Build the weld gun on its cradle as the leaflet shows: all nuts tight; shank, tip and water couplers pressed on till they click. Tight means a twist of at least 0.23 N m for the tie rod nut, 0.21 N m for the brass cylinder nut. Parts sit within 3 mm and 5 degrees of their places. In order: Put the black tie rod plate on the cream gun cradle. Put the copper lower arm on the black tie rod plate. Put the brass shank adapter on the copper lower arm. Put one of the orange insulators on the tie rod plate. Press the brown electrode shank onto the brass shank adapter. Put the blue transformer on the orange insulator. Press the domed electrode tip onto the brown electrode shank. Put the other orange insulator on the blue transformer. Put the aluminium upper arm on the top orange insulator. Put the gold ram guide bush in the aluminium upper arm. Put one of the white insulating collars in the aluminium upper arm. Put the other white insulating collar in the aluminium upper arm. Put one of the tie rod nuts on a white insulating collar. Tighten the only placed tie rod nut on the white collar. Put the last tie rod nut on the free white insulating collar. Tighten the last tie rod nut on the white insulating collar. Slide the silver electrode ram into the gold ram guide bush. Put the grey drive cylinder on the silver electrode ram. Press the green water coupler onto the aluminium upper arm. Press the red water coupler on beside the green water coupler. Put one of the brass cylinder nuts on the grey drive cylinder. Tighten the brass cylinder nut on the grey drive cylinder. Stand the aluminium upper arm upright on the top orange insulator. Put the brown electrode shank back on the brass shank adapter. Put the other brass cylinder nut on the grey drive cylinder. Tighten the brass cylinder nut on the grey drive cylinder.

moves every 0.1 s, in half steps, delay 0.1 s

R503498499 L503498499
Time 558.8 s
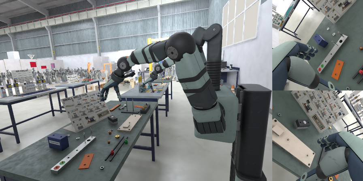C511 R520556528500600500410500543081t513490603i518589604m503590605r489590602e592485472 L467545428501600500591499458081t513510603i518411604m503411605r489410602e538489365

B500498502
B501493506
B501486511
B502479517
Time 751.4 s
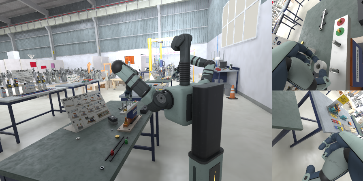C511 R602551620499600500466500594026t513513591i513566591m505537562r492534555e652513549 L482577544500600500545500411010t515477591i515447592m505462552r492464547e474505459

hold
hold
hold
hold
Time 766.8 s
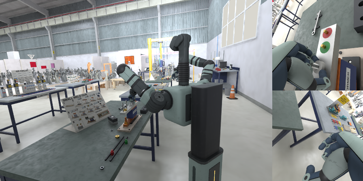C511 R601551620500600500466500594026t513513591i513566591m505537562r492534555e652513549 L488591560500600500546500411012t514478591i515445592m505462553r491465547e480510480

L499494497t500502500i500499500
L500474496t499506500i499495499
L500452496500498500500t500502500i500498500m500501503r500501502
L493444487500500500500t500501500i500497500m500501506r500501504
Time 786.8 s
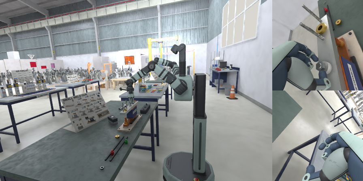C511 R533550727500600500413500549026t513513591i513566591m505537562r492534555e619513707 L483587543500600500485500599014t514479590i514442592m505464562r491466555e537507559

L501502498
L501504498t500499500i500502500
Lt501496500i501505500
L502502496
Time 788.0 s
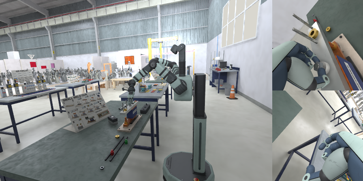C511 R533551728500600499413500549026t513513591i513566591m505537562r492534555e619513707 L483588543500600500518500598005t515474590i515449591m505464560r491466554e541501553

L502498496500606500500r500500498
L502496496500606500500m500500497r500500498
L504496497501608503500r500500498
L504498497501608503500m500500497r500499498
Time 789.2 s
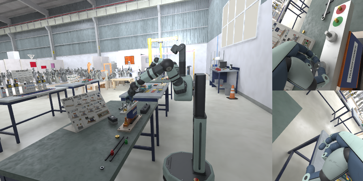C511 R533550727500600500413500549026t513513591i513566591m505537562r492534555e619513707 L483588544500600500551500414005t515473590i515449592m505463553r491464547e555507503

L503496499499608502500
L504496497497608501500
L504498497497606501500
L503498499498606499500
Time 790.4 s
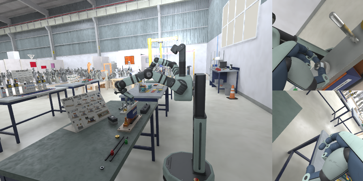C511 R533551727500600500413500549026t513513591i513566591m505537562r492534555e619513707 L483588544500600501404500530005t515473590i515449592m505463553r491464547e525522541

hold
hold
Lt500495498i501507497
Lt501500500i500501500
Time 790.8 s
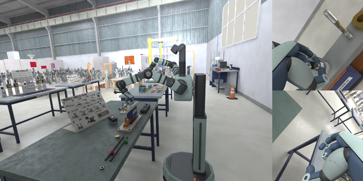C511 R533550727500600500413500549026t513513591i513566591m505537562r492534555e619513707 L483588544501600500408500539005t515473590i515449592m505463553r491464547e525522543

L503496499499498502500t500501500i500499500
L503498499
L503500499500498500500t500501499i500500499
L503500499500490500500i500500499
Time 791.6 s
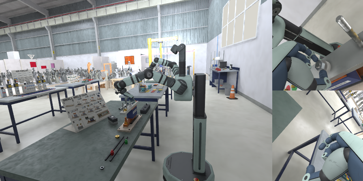C511 R533551728500600500413500549026t513513591i513566591m505537562r492534555e619513707 L483588544500600500400500495015t515479590i514442591m505463555r491465549e526522536

L504498497503394499500m500500505r500501504
L503498499502394501500m500500504r500500503
L503498499502394501500m500500503
L504496497502394501500
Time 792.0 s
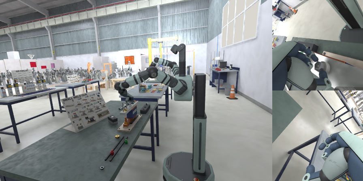C511 R533551727500600500413500549026t513513591i513566591m505537562r492534555e619513707 L483588544500600500435500424015t514480590i514442591m505463561r491466555e532518521

L504496497502396501500
L501498498502394501500e567472445
L501498498503394499500
L501498498500396500500
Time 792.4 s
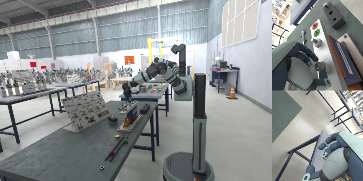C511 R533551727500600500413500549026t513513591i513566591m505537562r492534555e618513707 L483588543500600500510500401015t514480590i514442591m505463562r491466555e546511507

L501498498500394500500
L502498501500394500500
L503498499500392500500
L501496498500392500500
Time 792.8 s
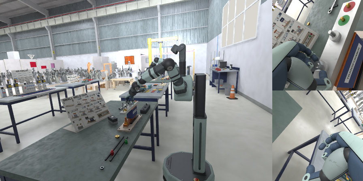C511 R533550727500600500413500549026t513513591i513566591m505537562r492534555e618513707 L483588543501600500579499438015t514480590i514442591m505463562r491466555e558505503

L500498500502394501500e490458567
L502500501502394501500
L502500501500394500500
L502498501500392500500
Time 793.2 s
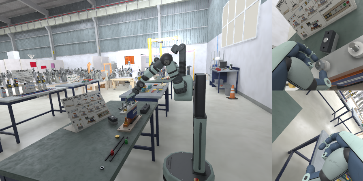C511 R533551727500600500413500549026t513513591i513566591m505537562r492534555e618513707 L483588543501600500599499513015t514480590i514442591m505463562r491466555e558496517

L502498501500392500500
L503500499502392501500
L501500498502392501500
L501500498500392500500
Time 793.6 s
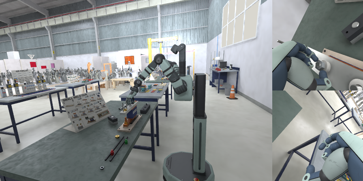C511 R533551728500600500413500549026t513513591i513566591m505537562r492534555e618513707 L483588543500600500559500581015t514480590i514442591m505463562r491466555e549494543

L500500500501394498500
L502500501503400499500
L502500501502438501500
L504500497500480500500
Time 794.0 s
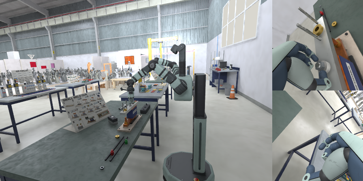C511 R533551728500600500413500549026t513513591i513566591m505537562r492534555e619513707 L483588544500600500487499599015t514480590i514442591m505463562r491466555e538505558

hold
hold
L501500498
hold
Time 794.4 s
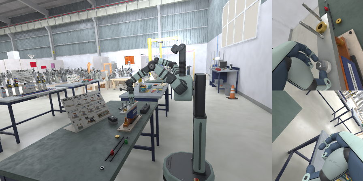C511 R534550727500600500413500549026t513513591i513566591m505537562r492534555e619513707 L484588544500600500484500599015t514480590i514442591m505463562r491466555e537507560

L499502497500498500500
L497502496500494500500
L498502495500494500500t500497500i500503500
Lt500495500i500505500
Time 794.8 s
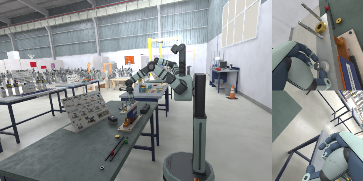C511 R533551728500600500413500549026t513513591i513566591m505537562r492534555e619513707 L483588544500600500482500598015t514479590i514442591m505463562r491466555e536508560

hold
Li500505500
Lt500498500i500505500
Li500501500
L502500496500524500500t500500499i500502498
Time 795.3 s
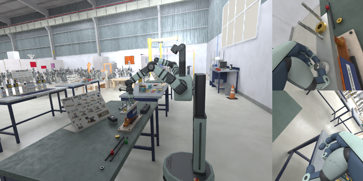C511 R533551728500600500413500549026t513513591i513566591m505537562r492534555e619513707 L483588543500600500481500598007t514475590i515448592m505463562r491466555e536508561

L502500496500566500500t501495497i502507496m500500498r500500498
L504500497500596500500t501491495i502511494m500500497
L505498496500606500500t501490496r500500498
L506498497500608500500t500489496i501510496m500500497r500500498
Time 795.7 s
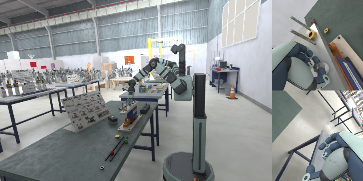C511 R533551728500600500413500549026t513513591i513566591m505537562r492534555e619513707 L482588543500600500523500597005t515474589i516450590m505463560r491466554e542501554

L507496495501608503500r500500498
L505496494501608503500m500500497r500500498
L506498492500608500500i502511494r500500498
L505498491500608500500
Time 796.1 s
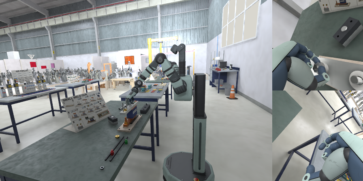C511 R533551728500600499413500549026t513513591i513566591m505537562r492534555e619513708 L482588544500600500587500549002t517472590i515451591m506463557r491466551e553493535

L505498491499608502500m500500498r500499498
L503498490499608502500
L500496491499608502500
L500496491499608502500m500499498r500499498
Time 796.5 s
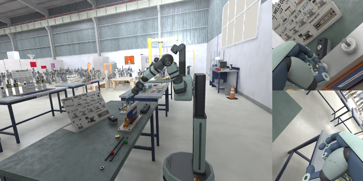C511 R533551728500600500413500549026t513513591i513566591m505537562r492534555e619513707 L483588544501600500596499471002t516471590i515451591m506463554r491465549e559499510

L498496490499608502500
L497496492499610502500
L497496492499608502500
L497496494499608502500
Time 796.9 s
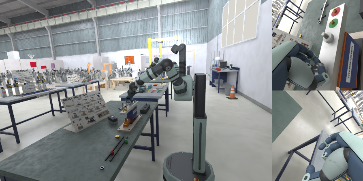C511 R533551727500600500413500549026t513513591i513566591m505537562r492534555e618513707 L483588544500600500544500410002t517471590i515451591m506462553r491464547e554506505

L496496495500610500500
L496496495500610500500
L496496498499610502500
L498498499497610501500
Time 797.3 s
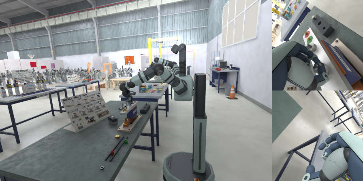C511 R533550727500600500413500549026t513513591i513566591m505537562r492534555e618513707 L483588543500600501465501406002t517471590i515451591m506462553r491464547e539514513

L497498501497608501500
L499498502497608501500
L498498504497610501500e467522577
L500496504497610501500
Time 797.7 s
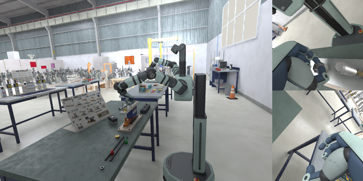C511 R533550727500600500413500549026t513513591i513566591m505537562r492534555e618513707 L483589543499600501408500460002t517471590i516451591m506462553r491464547e528521526

L502496505497610501500
L502496505496586498500
L503496506496544498500
Lt497491495
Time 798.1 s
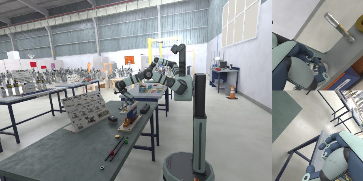C511 R533550727500600500413500549026t513513591i513566591m505537562r492534555e618513707 L483589543500600501406500534002t517471590i516451591m506462553r491464547e525522541

hold
hold
Lt499495498i501505498
L503496506499500502500t501500500i500501500
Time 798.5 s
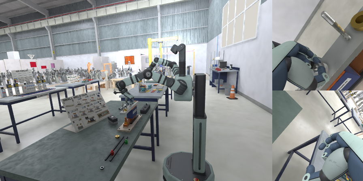C511 R533550727500600500413500549026t513513591i513566591m505537562r492534555e619513707 L483589543501600501408500538003t516472590i516452591m506462553r491464547e525522542

Li500499500
L503496506497498501500t500501500
Li500500499
L503498504500492500500t499501499i500500499
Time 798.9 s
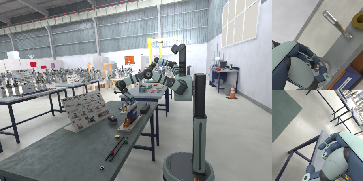C511 R533550727500600500413500549026t513513591i513566591m505537562r492534555e619513707 L483588544500600501407500538006t518474590i515449592m506462553r491464547e525522542

L502498501500454500500t498504499i499496499
L502498501500412500500t497507501i499493499m500501504r500501504
L503498499500394500500t496507500i498493499m500500505r500502505
L502500496500392500500t498502500i499497500m500500505r500502506
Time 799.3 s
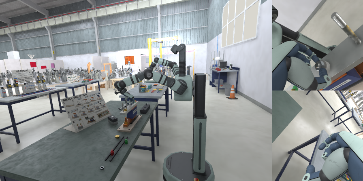C511 R533551728500600500413500549026t513513591i513566591m505537562r492534555e619513707 L483588544500600501400500505012t516478590i515444591m506462553r491465548e526522536

L503500495500390500500t499499500m500500505r500501504
L502498496502390501500m500501504r500500503
L504498497502392501500i500501500m500501504
L504498497502392501500
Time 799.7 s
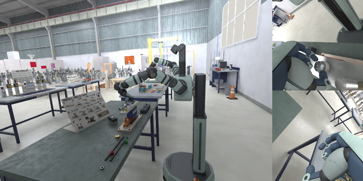C511 R533551727500600500413500549026t513513591i513566591m505537562r492534555e619513707 L483588544500600500429500429016t514480590i514441591m506463560r491467554e532518520

L503498499502392501500
L501498498503400499500
L501498498502438501500
hold
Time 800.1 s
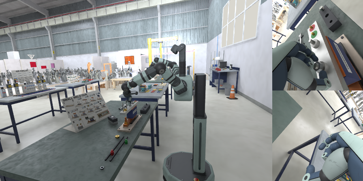C511 R533550727500600500413500549026t513513591i513566591m505537562r492534555e619513707 L483588543500600500502500400015t514480590i514442591m506464563r491466555e546510508

L500498500500498500500
hold
L502498501500494500500e504502493
L504498500500456500500
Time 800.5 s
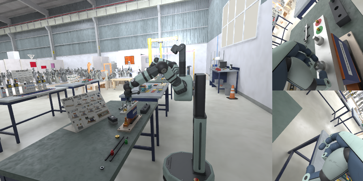C511 R533551727500600500413500549026t513513591i513566591m505537562r492534555e618513707 L483588543500600500511500401015t514480590i514442591m506464563r491466555e548510507

L504498497500416500500
L505496498500398500500
L504498500500396500500
L500500500500396500500
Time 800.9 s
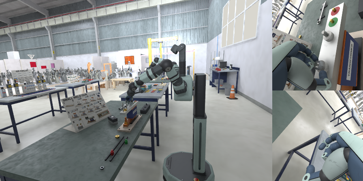C511 R533550727500600500413500549026t513513591i513566591m505537562r492534555e619513707 L483588543501600500560500420015t514480590i514442591m506464563r491466555e556506503

L500498500500394500500
L501498498502394501500
L503498499502394501500
L502498501500394500500e465472615
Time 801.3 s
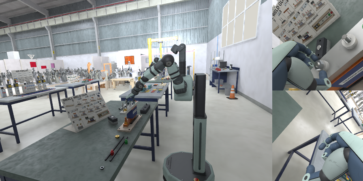C511 R533551727500600500413500549026t513513591i513566591m505537562r492534555e618513707 L483588543501600500599499487015t514480590i514442591m506464563r491466555e559497514

L502500501500394500500
L502500501500394500500
L503500499500394500500
L503500499502392501500
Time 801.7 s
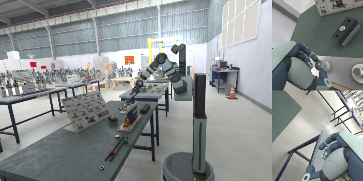C511 R533551728500600500413500549026t513513591i513566591m505537562r492534555e618513707 L483588543500600500579500561015t514480590i514442591m506464563r491466555e551494538

L501500498502400501500
L502500501502438501500
hold
hold
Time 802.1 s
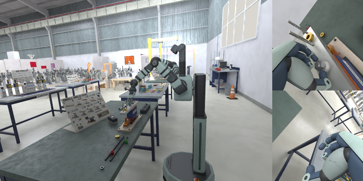C511 R533551728500600500413500549026t513513591i513566591m505537562r492534555e619513707 L483588544500600500524500597015t514480590i514442591m506464563r491466555e543500553

L503500495
hold
hold
L499502497
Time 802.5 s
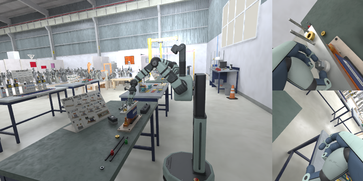C511 R534550727500600500413500549026t513513591i513566591m505537562r492534555e619513707 L484588544499600500523500597015t514480590i514442591m506464563r491466555e543500554

L500502496
hold
hold
hold
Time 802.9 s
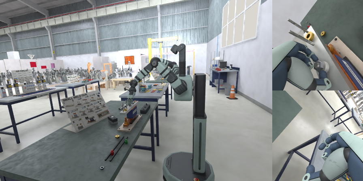C511 R533551728500600500413500549026t513513591i513566591m505537562r492534555e619513707 L483589543499600500523500597015t514480590i514442591m506464563r491466555e543500553

hold
Lt500497500i500503501
Lt501496500i501504501
L502500496t501496500i501505500
Lt500497500i500505500
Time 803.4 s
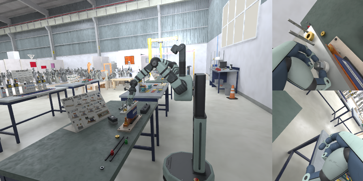C511 R533551728500600500413500549026t513513591i513566591m505537562r492534555e619513707 L483589543499600500524500597011t514478591i514444592m506464563r491466555e543500553

Lt500498500i500505500
Lt500501500i500501500
Lt500497498i501505497m500500499
L501500498500504500500t501490495i502510493m500500497r500500498
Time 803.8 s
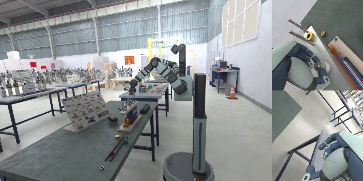C511 R533551728500600500413500549026t513513591i513566591m505537562r492534555e619513707 L483589543499600500524500597008t515476591i515448592m506464563r491466555e543500553

L501500498500522500500t501486493i503514491
L501498498500544500500m500500497r500500498
L501498498500570500500t501486494i503515492m500500497r500500498
L499498497500592500500r500500498
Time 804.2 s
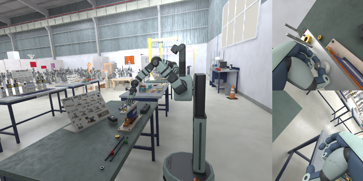C511 R533551728500600500413500549026t513513591i513566591m505537562r492534555e618513707 L483589543500600500539500592006t515474590i515448592m506464559r491466553e545498551

L502498496500602500500m500500497r500500498
L502498496500602500500i503516491r500500498
L501500498500602500500
L503498499502604501500i503516490m500500498r500499498e532526373
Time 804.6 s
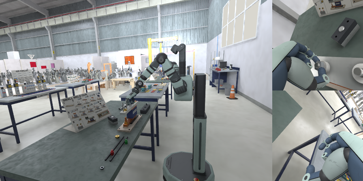C511 R533551728500600500413500549026t513513591i513566591m505537562r492534555e618513707 L483589543500600500591500542006t515474590i515448592m506463556r491466551e554493533

L504498497500604500500
L504500497500604500500
L503498499500604500500m500499499r500499498
L503498499498604499500
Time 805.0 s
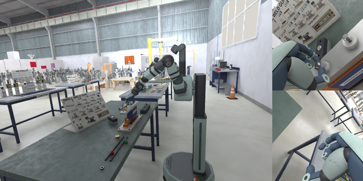C511 R533550727500600500413500549026t513513591i513566591m505537562r492534555e618513707 L482589543500600500594500467006t515474590i516448593m506463554r491465549e559500509

L504498497498604499500
L504500497498604499500
L504500497498604499500
L505500496498604499500
